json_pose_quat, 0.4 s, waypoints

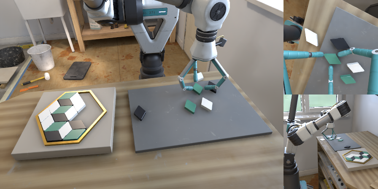R 438 126 1, 0 0 -100, 100 -5 0, 48, tips 0 -31 168, 26 15 168, -26 15 168. Base. Camera 994 -83 458, -77 1 -63, 5 100 -5
{"arm": {"position": [0.438, 0.126, 0.001], "rotation": [0.000, 0.724, 0.690, -0.001], "gripper": 0.048, "thumb": [0.000, -0.031, 0.168], "index": [0.026, 0.015, 0.168], "middle": [-0.026, 0.015, 0.168]}, "base": [0.000, 0.000, 0.000]}

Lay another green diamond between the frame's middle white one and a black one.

{"arm": {"position": [0.439, 0.126, -0.003], "gripper": 0.041, "thumb": [0.000, -0.025, 0.167], "index": [0.022, 0.013, 0.167], "middle": [-0.022, 0.013, 0.167]}}
